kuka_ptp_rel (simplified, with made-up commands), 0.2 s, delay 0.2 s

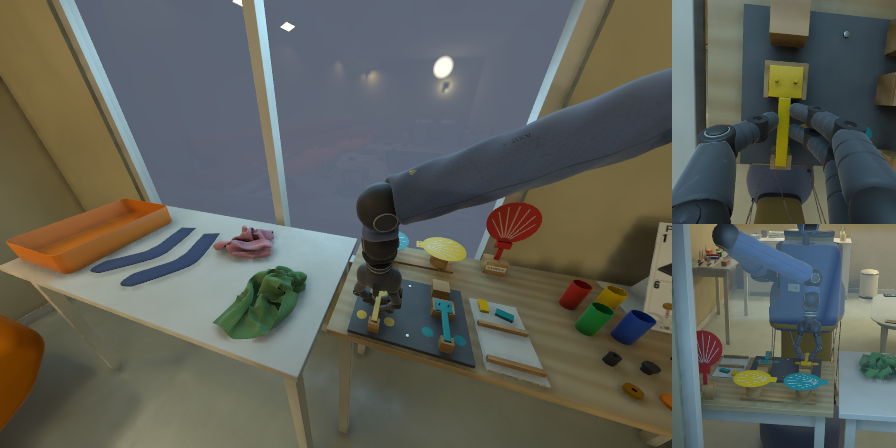R joints 118 10 -111 124 -69 0 -71, 605 69 57, 26 -2 -97, 4 -100 3, 11, tips 0 -18 176, 15 16 177, -15 16 177. Torso joints 518. Camera 141 28 579, 81 30 -50, 34 -94 0

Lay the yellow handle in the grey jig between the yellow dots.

PTP_REL {A1 -0.04, A2 0.02, A3 -0.04, A4 -0.01, A5 0.01, A6 -0.05, A7 -0.04}
GRIP(0.0)
